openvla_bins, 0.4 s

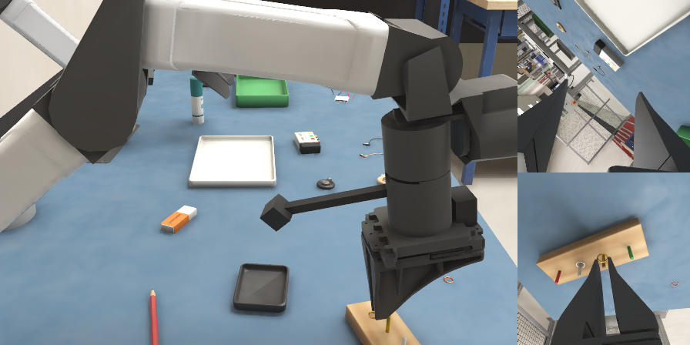R 121 133 570, 16 89 42, -5 -42 91, 11. L -61 -159 1054, 77 64 1, -15 17 97, 75. Camera 1259, 0 -91 -42

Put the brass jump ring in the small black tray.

77 104 150 130 114 106 29 128 128 128 128 128 128 255
